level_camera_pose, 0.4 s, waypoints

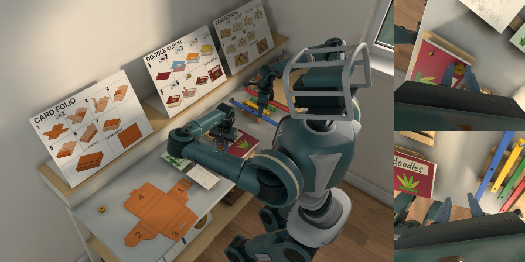R 298 1020 1195, -1 100 0, 20 0 98, 38. L 117 1087 1026, 0 100 0, -92 0 40, 25. Base. Camera 1156, 0 69 72, 100 -1 0
R575755549499600500520500598038 L529772507500600500408500540025 B500500500

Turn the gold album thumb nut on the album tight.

L529772507500600501408500538040
